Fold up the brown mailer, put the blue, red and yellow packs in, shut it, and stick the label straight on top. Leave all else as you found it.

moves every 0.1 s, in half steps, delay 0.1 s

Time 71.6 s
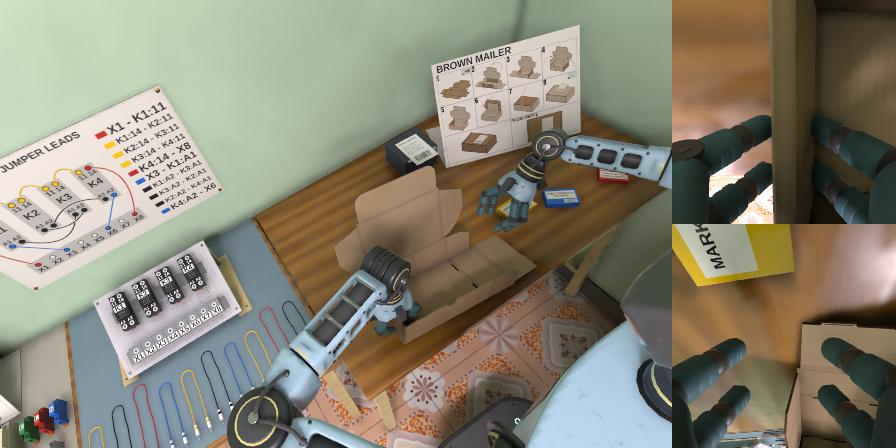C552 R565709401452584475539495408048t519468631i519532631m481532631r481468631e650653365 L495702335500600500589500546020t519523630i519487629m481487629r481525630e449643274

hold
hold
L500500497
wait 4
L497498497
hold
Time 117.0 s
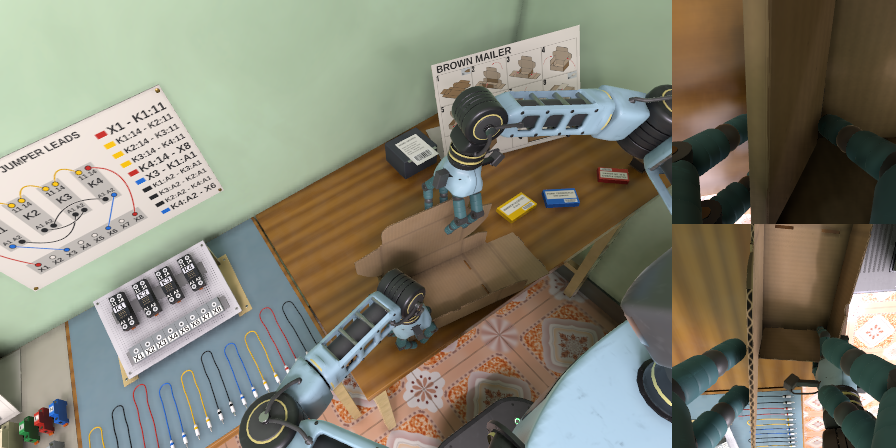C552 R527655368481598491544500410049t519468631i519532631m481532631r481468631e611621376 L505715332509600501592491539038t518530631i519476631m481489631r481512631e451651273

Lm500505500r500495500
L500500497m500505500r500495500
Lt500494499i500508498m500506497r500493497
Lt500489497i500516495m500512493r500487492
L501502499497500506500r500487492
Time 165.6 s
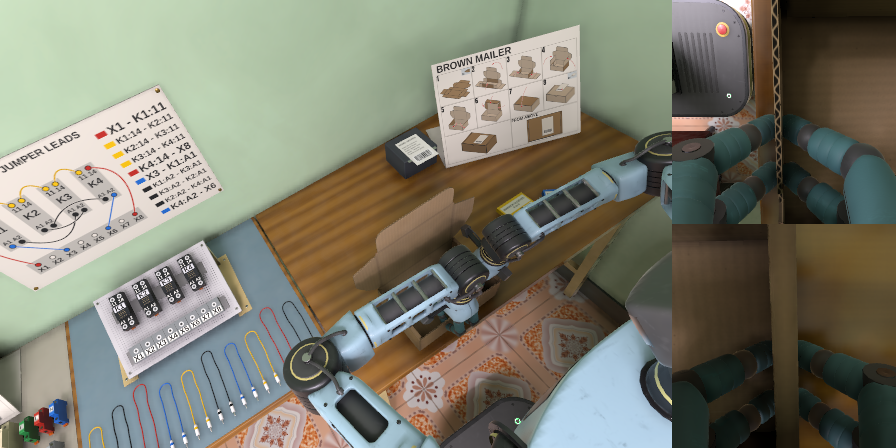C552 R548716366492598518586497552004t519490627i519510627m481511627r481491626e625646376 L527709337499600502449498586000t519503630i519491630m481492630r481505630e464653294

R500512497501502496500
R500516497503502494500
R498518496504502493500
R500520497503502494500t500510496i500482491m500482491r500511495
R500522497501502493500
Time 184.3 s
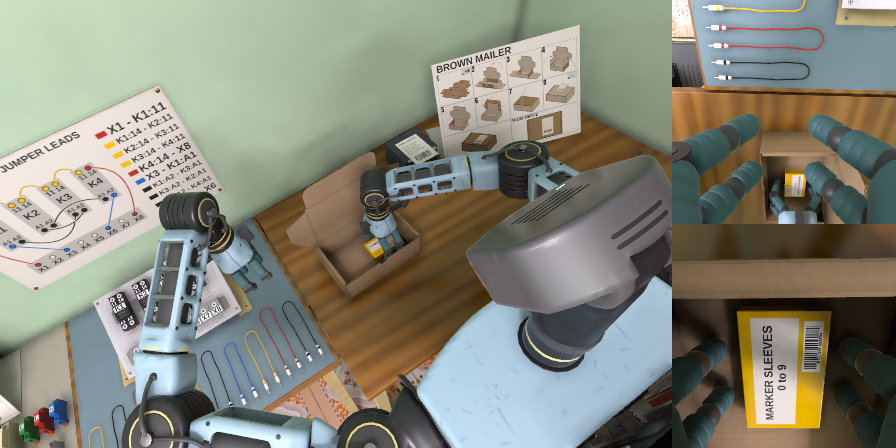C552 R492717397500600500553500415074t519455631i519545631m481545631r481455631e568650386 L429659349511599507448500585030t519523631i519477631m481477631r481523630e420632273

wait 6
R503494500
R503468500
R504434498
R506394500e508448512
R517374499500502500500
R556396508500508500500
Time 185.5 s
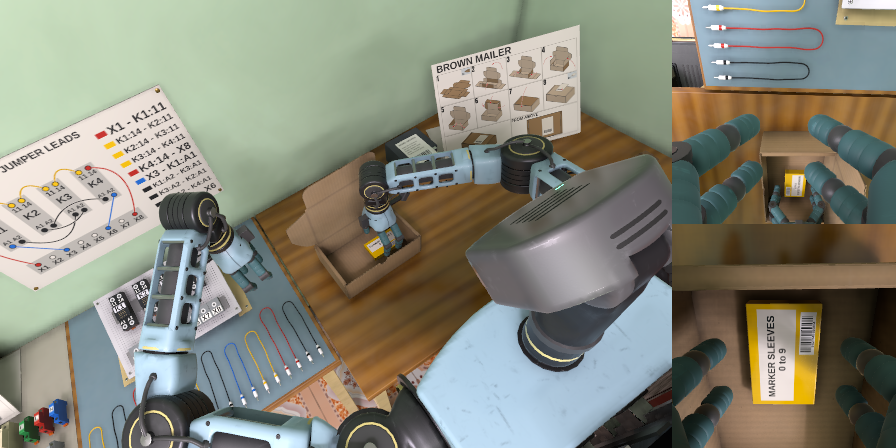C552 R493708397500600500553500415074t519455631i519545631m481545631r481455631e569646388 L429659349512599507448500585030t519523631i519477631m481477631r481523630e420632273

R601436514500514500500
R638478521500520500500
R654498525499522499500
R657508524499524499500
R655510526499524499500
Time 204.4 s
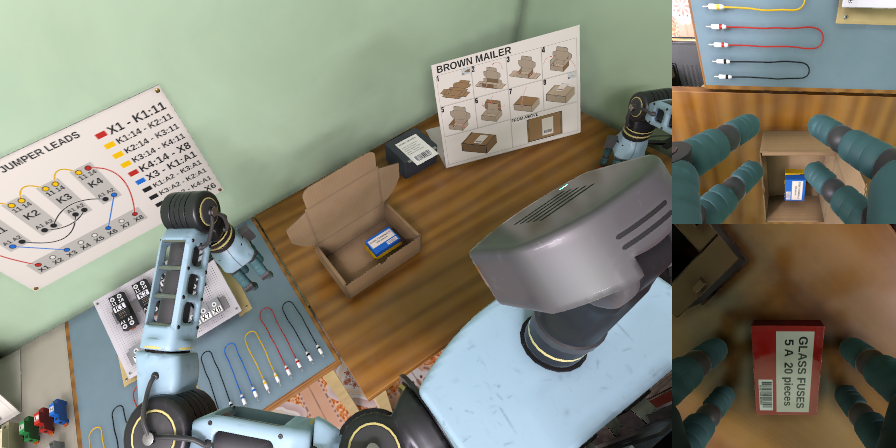C552 R652718435500600500472500404073t519455631i519544631m481544631r481456631e646637363 L429659349511599507448500585030t519523631i519477631m481477631r481523630e420632273

R500498497
hold
Rt500506500i500494500m500494500r500506500
Rt500512500i500488500m500488500r500512500
Rt500512500m500488500r500512500
Rt500512500i500488500m500488500r500512500
Rt500502500i500497500m500497500r500503500
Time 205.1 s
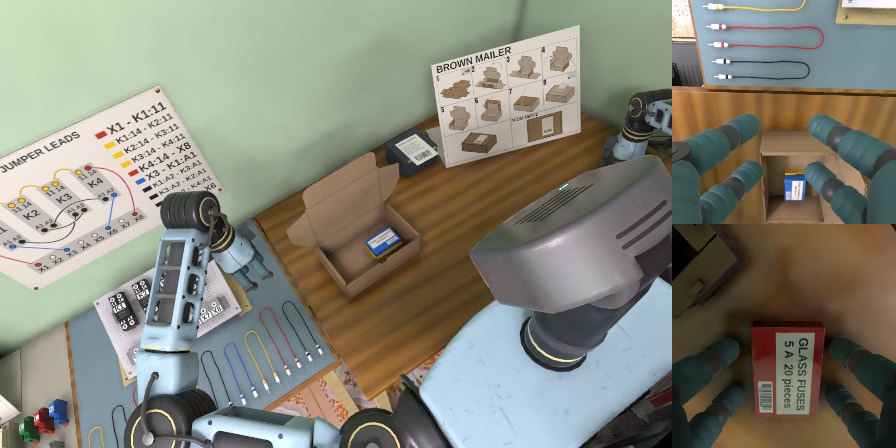C552 R653718435500600500472500404054t519465631i519536631m481536631r481465631e646637363 L429659349511599507448500585030t519523631i519477631m481477631r481523630e420632273

Rt500505499i500492499m500492499r500508499
Rt500501500i500498500m500498500r500502500
Rt500505500i500493499m500493499r500507499
Rt500507499i500490498m500490498r500510498
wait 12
R500488497
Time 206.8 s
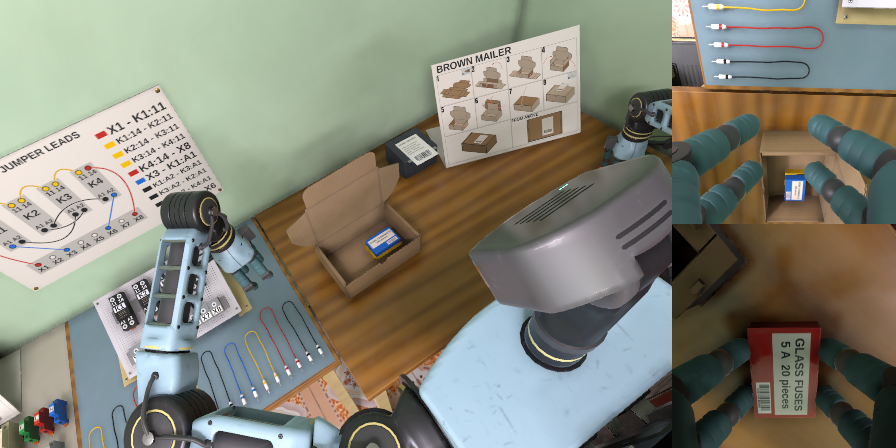C552 R653718435500600500472500404040t519472631i519529631m481529631r481472631e646637363 L429659349511599507448500585030t519523631i519477631m481477631r481523630e420632273

R500476497
R500460497
R499450499
R497438497
R500436497
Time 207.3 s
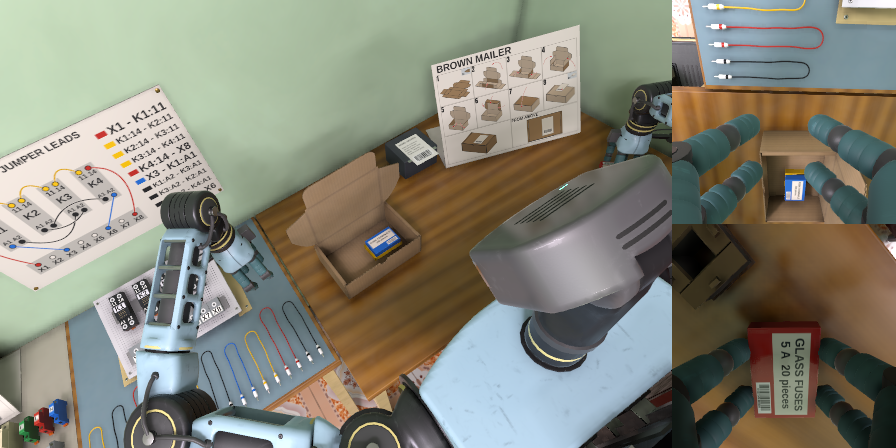C552 R653711435500600500472500404040t519472631i519529631m481529631r481472631e647636361 L429659349511599507448500585030t519523631i519477631m481477631r481523630e420632273

R500450497
hold
hold
hold
hold
R467496489500496500500
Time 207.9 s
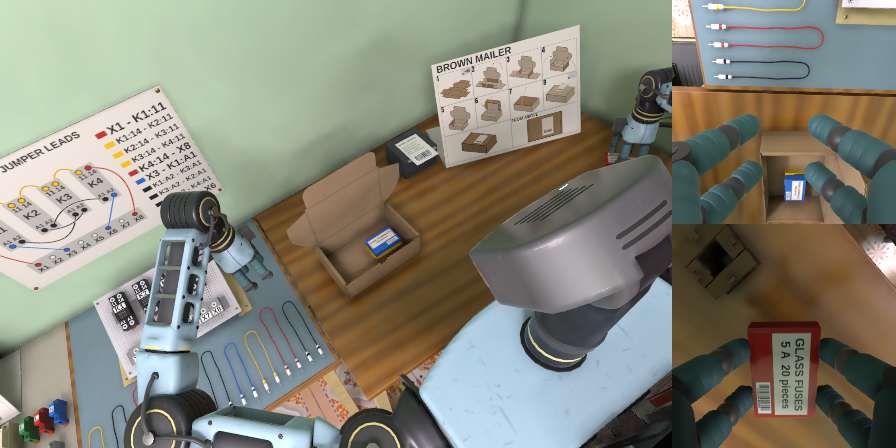C552 R653704435500600500472500404040t519472631i519529631m481529631r481472631e648634360 L429659349511599507448500585030t519523631i519477631m481477631r481523630e420632273

R434492480500492500500
R394488468500486500500
R370486462500482500500
R354486455500480500500
R347486454499480501500
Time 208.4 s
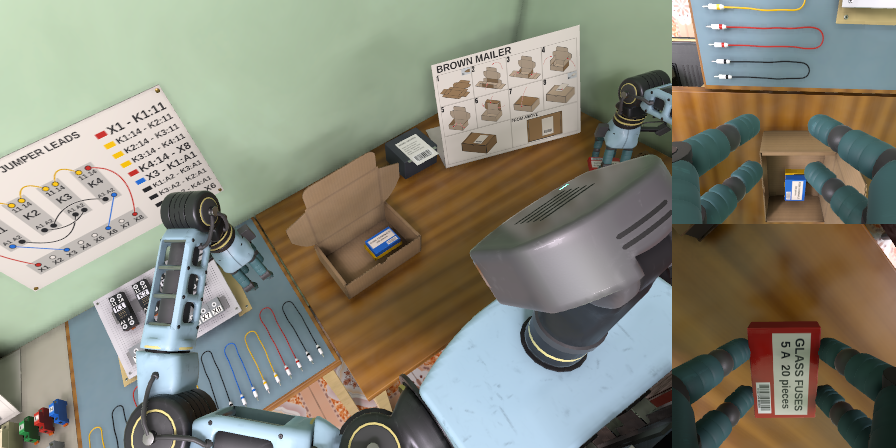C552 R638703431500600500478500402040t519472631i519529631m481529631r481472631e650632357 L429659349511599507448500585030t519523631i519477631m481477631r481523630e420632273

R347486454499480501500
R347486454500478503500
R347486454500478503500
R347486454500478503500
R347486454499480501500
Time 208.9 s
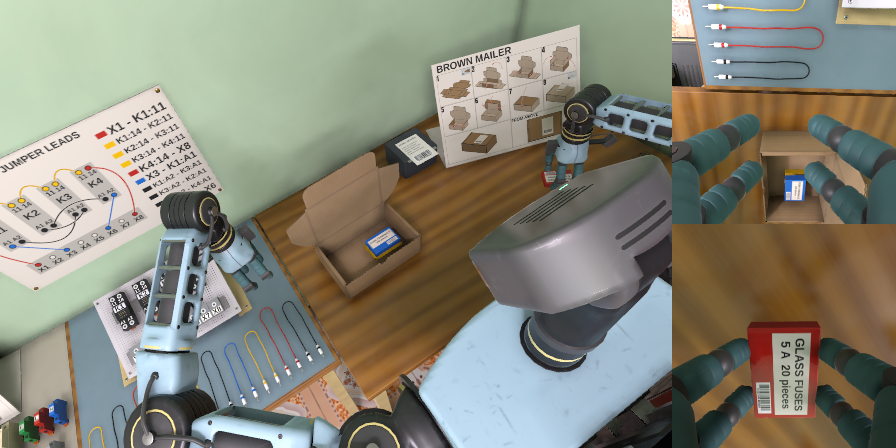C552 R606700422500600501493501400040t519472631i519529631m481529631r481472631e648633359 L429659349511599507448500585030t519523631i519477631m481477631r481523630e420632273

R347486454499480501500
R347486454499480501500e441524570
R348486456499478501500e430522574
R350484457499478501500
R350486457500480503500
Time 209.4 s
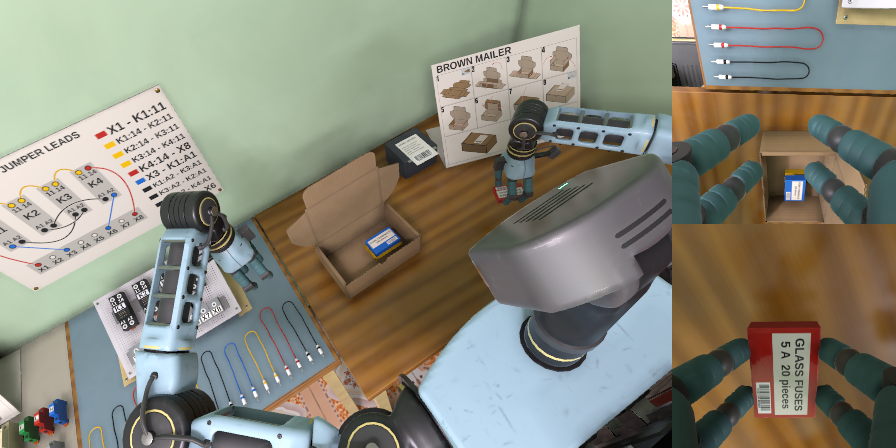C552 R573697413500600500509500400040t519472631i519529631m481529631r481472631e638638372 L429659349511599507448500585030t519523631i519477631m481477631r481523630e420632273

R349486454500480503500
R349488454500480503500
R349488454500480500500
R350490457500480500500
R350490457501480501500e360506534
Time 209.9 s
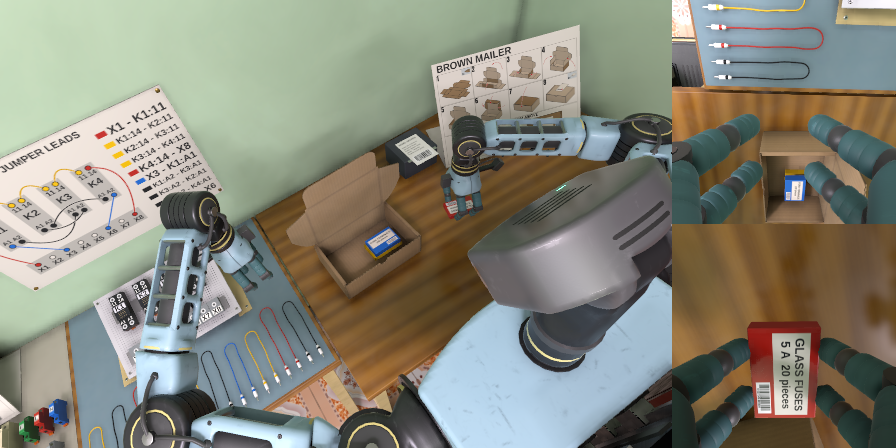C552 R540695404500600500524500403040t519472631i519529631m481529631r481472631e615643387 L429659349511599507448500585030t519523631i519477631m481477631r481523630e420632273

R349492454500478503500e358500522
R349494454500478503500
R351498455500480503500
R350500457501480501500
R351500458501480501500
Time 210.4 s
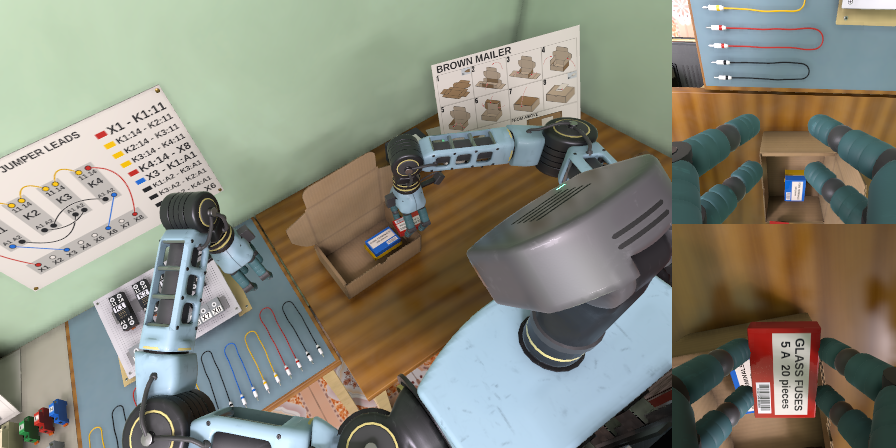C552 R507693394500600500539500408040t519472631i519529631m481529631r481472631e583643391 L429659349511599507448500585030t519523631i519477631m481477631r481523630e420632273

R352504457501480501500
R359514458500480503500
R391546468500484503500
R431580480
R471596493
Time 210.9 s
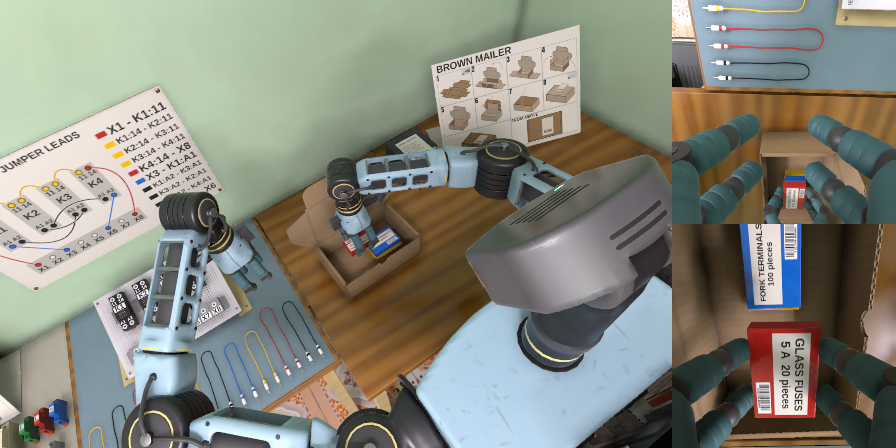C552 R476696385501600499552499414040t519472631i519529631m481529631r481472631e552643380 L429659349511599507448500585030t519523631i519477631m481477631r481523630e420632273

R494590500
R503572503
R504554501
R504538501501500501500
R503524500
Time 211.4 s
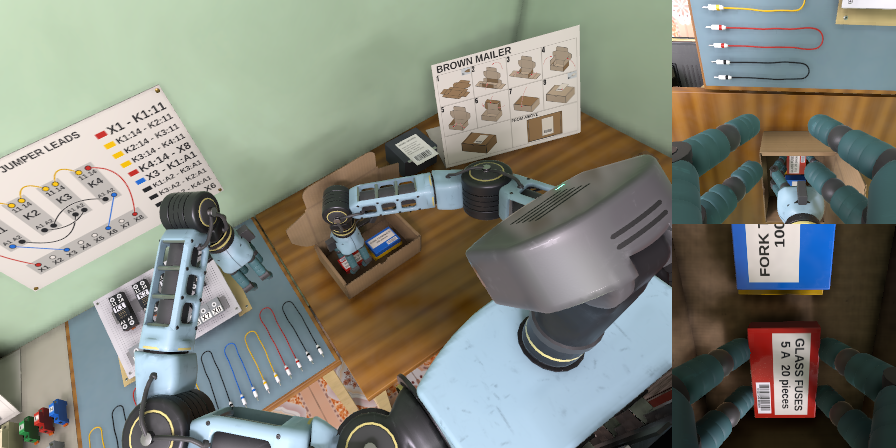C552 R472714384501600500553499415040t519472631i519529631m481529631r481472631e548650376 L429659349511599507448500585030t519523631i519477631m481477631r481523630e420632273

hold
hold
hold
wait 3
R507498501
hold
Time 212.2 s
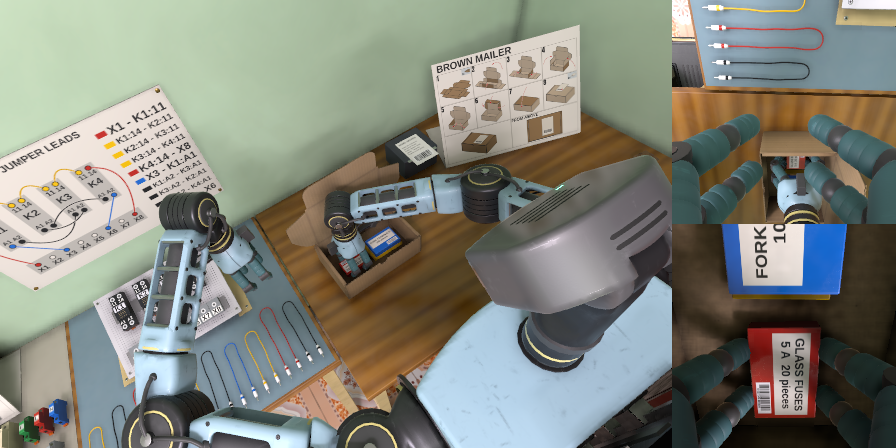C552 R472717384500600500553500415040t519472631i519529631m481529631r481472631e548651375 L429659349511599507448500585030t519523631i519477631m481477631r481523630e420632273

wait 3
Rt500503499i500495499m500495499r500505499
Rt500501500i500499500m500499500r500501500
Rt500498500i500502500m500502500r500498500
Rt500496500i500504500m500504500r500496500
Rt500491500i500508500m500508500r500491500
Rt500492500i500508500m500508500
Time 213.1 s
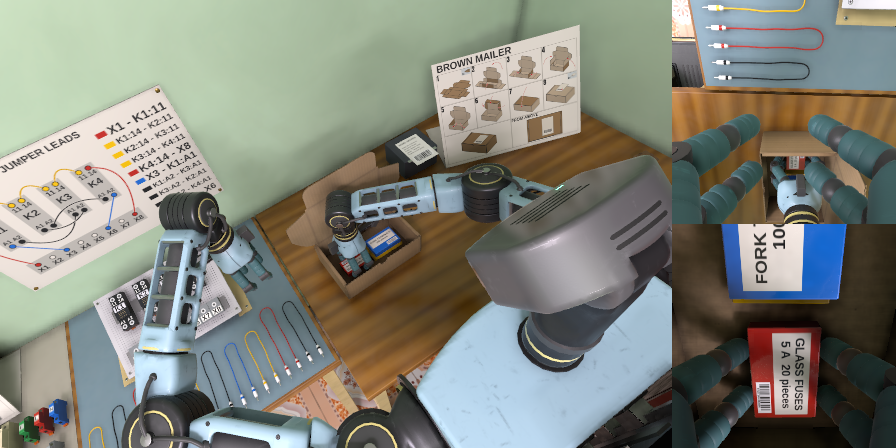C552 R472717385500600500553500415045t519470631i519531631m481531631r481470631e548651376 L429659349511599507448500585030t519523631i519477631m481477631r481523630e420632273

Ri500505500m500505500
R504500498t500498500
Rr500499500
hold
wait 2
L508498512
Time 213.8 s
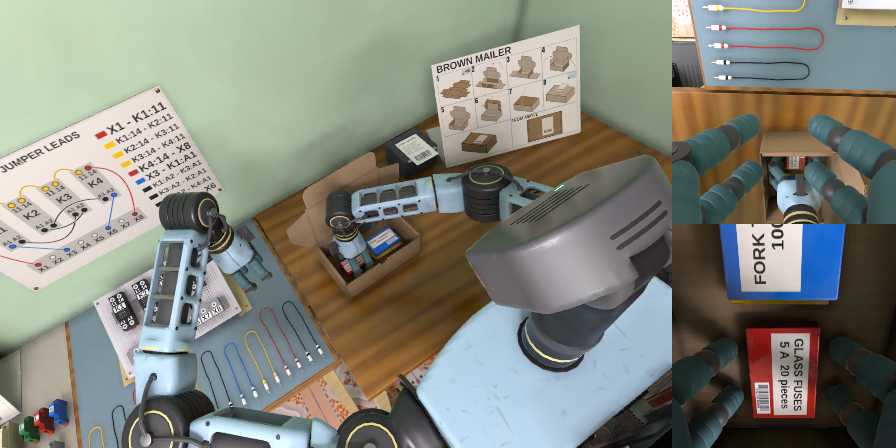C552 R473717385500600500553500415059t519462631i519537631m481537631r481463631e548651376 L429659349511599507448500585030t519523631i519477631m481477631r481523630e420632273

L520500540499500504500
R503482500 L534504578498500509500
R503452500 L549506615496498513500
R504414501 L555508635496498516500
R507376501 L558506635496498516500
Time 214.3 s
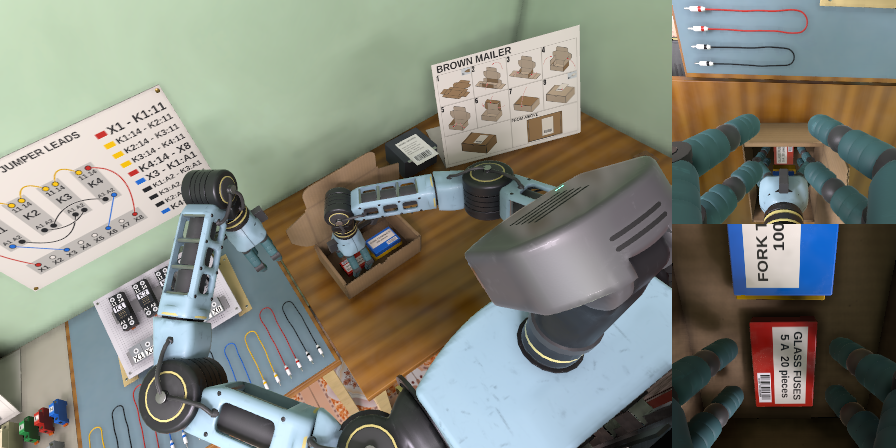C552 R472713385500600500553500415059t519462631i519537631m481537631r481463631e549650376 L434660363507600505447499585030t519523631i519477631m481477631r481523630e422631285

R527362509501502501500 L553504619498498514500
R565372524503506503500 L545504596500500511500
R602392539502510504500 L533502568502500510500
R624406551503512506500 L520500540
R630412557503514506500
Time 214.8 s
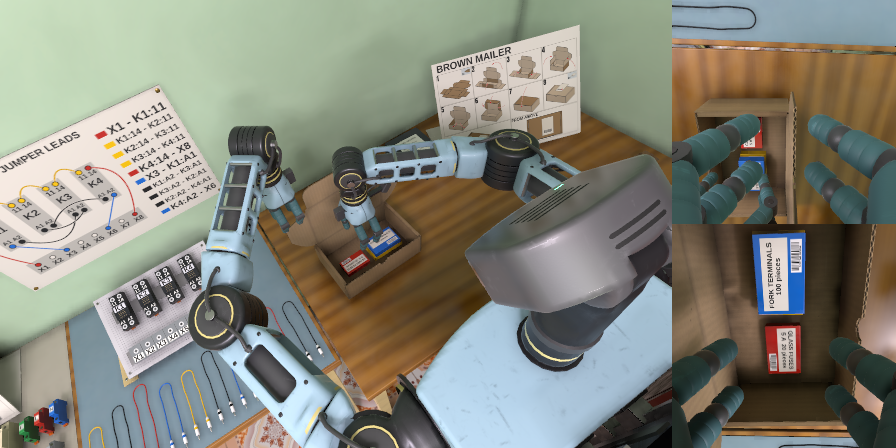C552 R483687389497600502550503413059t519462631i519537631m481537631r481463631e559640384 L443661385499600503447497585030t519523631i519477631m481477631r481523630e436627309

R631416561503514506500
R622414568502512504500
R604410582501508501500
R569414596501502499500
R520432605500492494500 L500500497
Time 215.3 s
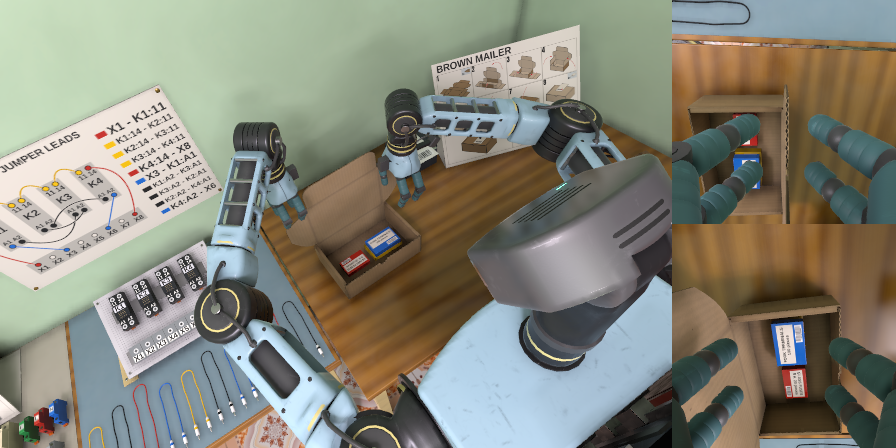C552 R508668405493600505542507410059t519462631i519537631m481537631r481463631e584633392 L443661386498600504447496585030t519523631i519477631m481477631r481523630e438627310

R480456601500484492500
R458478584500480492500
R460492558501482493500
R477498531
R492500512
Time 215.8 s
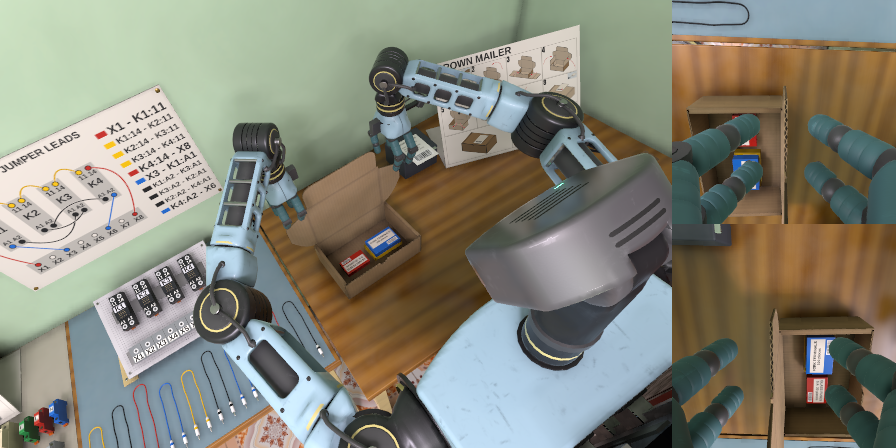C552 R504661423498600503552503415059t519462631i519537631m481537631r481463631e574627390 L443661386498600504447496585030t519523631i519477631m481477631r481523630e438627310

hold
hold
hold
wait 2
R500500497
hold
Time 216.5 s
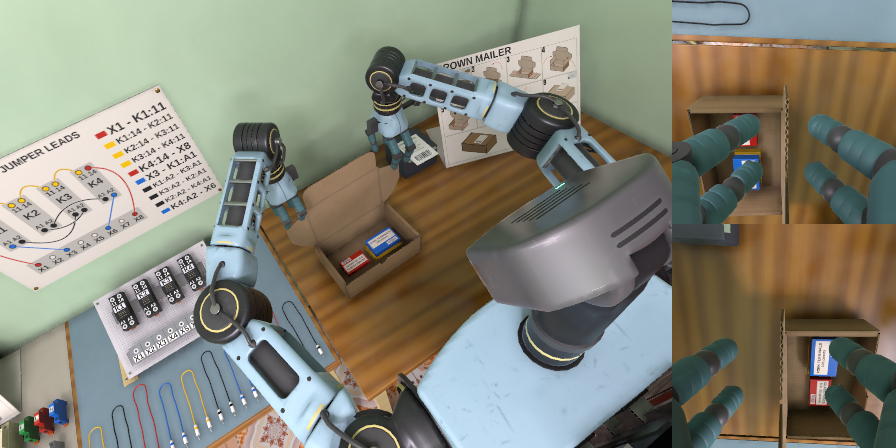C552 R504661424498600504553504415059t519462631i519537631m481537631r481463631e572626389 L443661386498600504447496585030t519523631i519477631m481477631r481523630e438627310

R498500496
hold
hold
hold
R501516499t500505500i500495500m500495500r500505500 L501516499t500496500i500504500m500504500r500497500
R503534500 L501532499m500505500
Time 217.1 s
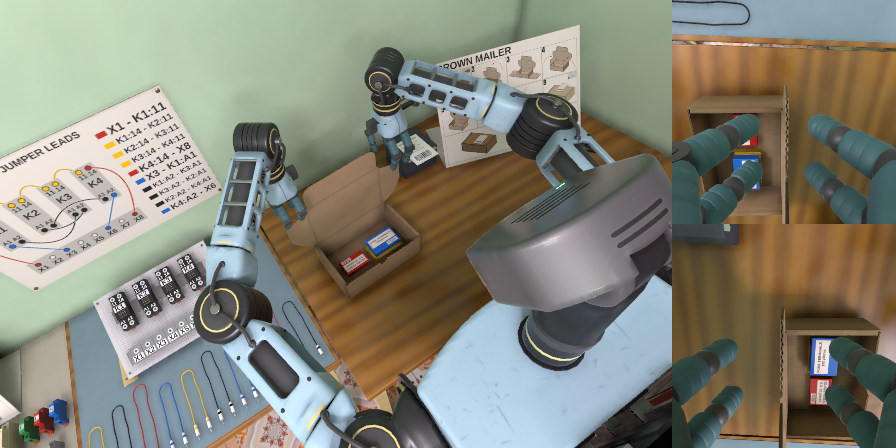C552 R503661424498600504553504415059t519462631i519537631m481537631r481463631e571626389 L443661386498600504447496585030t519523631i519477631m481477631r481523630e438627310

R503548500t500505500i500495500m500495500r500505500 L501548499t500496500r500497500
R500552500t500505500i500495500m500495500r500505500 L500552500t500496500i500504500m500505500r500497500
R500550500t500505500i500495500m500495500r500505500 L500552500t500496500i500504500m500505500r500497500
R500546500t500505500i500495500m500495500r500505500 L500546500t500496500m500505500r500497500
R501538499t500505500i500495500m500495500r500505500 L501538499t500496500i500504500m500505500r500497500
